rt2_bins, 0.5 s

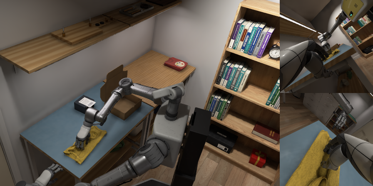R 575 51 798, 0 0 -100, 17 99 0, 34, tips 14 25 134, 25 75 135, 6 76 135, -12 76 132. L 613 313 792, -12 -73 -67, 11 66 -74, 48, tips 13 -19 134, 25 -83 135, 6 -83 135, -12 -83 132. Base. Camera -13 1072 2161, 19 -78 -60, -95 -31 10

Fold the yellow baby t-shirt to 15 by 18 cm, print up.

0 130 142 128 128 128 128 170 128 128 127 128 129 128 128 128 128 128 128 128 128 128 128 128 128 128 136 128 128 128 128 128 128 128 128 128 128 128 128 128 128 128
